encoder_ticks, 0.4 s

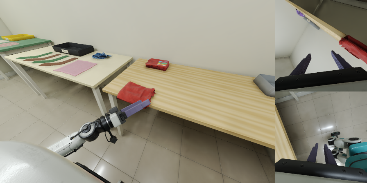R joints 127 82 -93 134 -61 110 -10, 266 -323 191, 0 0 -100, -92 39 0, 26. L joints -22 40 -11 132 -63 2 139, 448 139 115, 82 -57 11, 47 54 -70, 90. Torso joints 275. Base. Head 24 40. Camera 148 35 454, 70 31 -64, 41 -91 0
3495,2984,995,3571,1350,3305,1933,26,1799,2503,1926,3545,1337,2074,3627,90,275,0,0,2048,2322,2504

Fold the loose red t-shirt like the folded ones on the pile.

3495,2983,995,3571,1350,3305,1934,26,1646,2383,1988,3590,1433,1973,3678,90,275,0,0,2048,2321,2504
